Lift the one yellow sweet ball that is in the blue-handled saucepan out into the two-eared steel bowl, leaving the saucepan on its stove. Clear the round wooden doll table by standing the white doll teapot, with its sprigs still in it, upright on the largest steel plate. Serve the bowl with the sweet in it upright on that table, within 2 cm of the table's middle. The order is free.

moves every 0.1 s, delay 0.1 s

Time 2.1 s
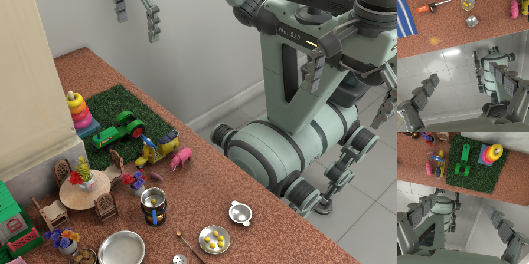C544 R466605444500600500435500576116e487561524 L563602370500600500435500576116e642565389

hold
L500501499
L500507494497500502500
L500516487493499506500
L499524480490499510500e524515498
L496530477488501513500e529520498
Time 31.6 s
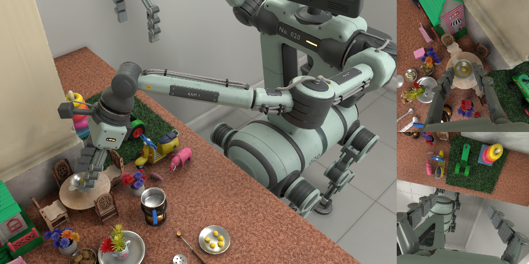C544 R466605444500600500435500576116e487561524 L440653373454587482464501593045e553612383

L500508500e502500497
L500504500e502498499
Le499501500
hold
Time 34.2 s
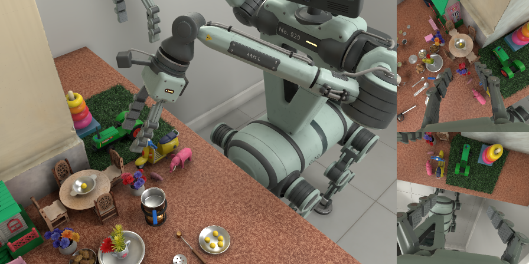C544 R466605444500600500435500576116e487561524 L468630384453586482465500594060e576599371

hold
hold
hold
hold
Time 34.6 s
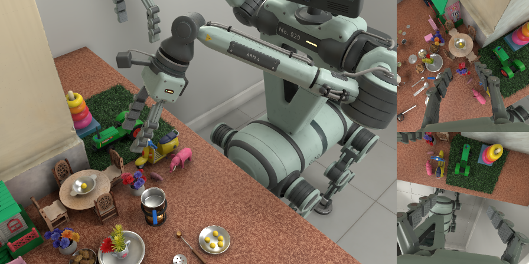C544 R466605444500600500435500576116e487561524 L468630384453586482465500594060e576599371

hold
hold
hold
hold
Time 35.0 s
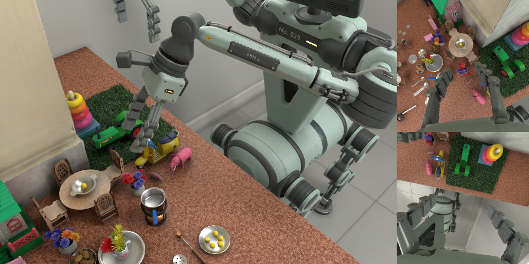C544 R466605444500600500435500576116e487561524 L468630384453586482465500594060e575599371

done
